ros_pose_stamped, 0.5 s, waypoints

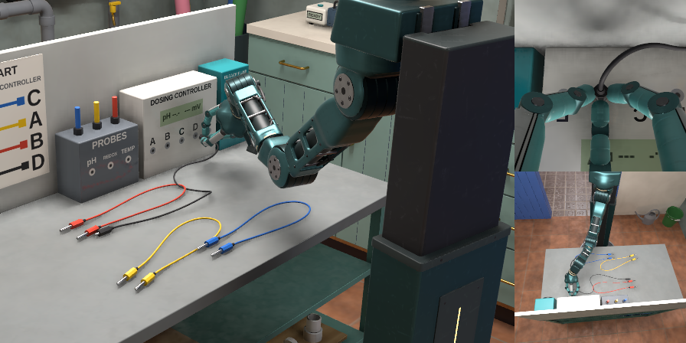R 731 -124 83, 77 15 -62, 14 91 39, 9, tips 0 -14 152, 14 8 152, -7 4 150. Base. Camera -918 1075 849, 71 -59 -39, -62 -78 4
pose: {position: {x: 0.7306, y: -0.1243, z: 0.0825}, orientation: {x: 0.150, y: 0.888, z: 0.151, w: 0.408}}
gripper: {position: 0.0089}
thumb: {thumb_x: 0.0000, thumb_y: -0.0145, thumb_z: 0.1524}
index: {index_x: 0.0138, index_y: 0.0080, index_z: 0.1521}
middle: {middle_x: -0.0067, middle_y: 0.0039, middle_z: 0.1498}
base: {forward: 0.0000, left: 0.0000, turn_left: 0.000}

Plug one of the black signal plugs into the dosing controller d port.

pose: {position: {x: 0.7306, y: -0.1236, z: 0.0822}, orientation: {x: 0.163, y: 0.893, z: 0.140, w: 0.396}}
gripper: {position: 0.0000}
thumb: {thumb_x: 0.0000, thumb_y: -0.0099, thumb_z: 0.1503}
index: {index_x: 0.0087, index_y: 0.0039, index_z: 0.1494}
middle: {middle_x: -0.0063, middle_y: 0.0042, middle_z: 0.1498}
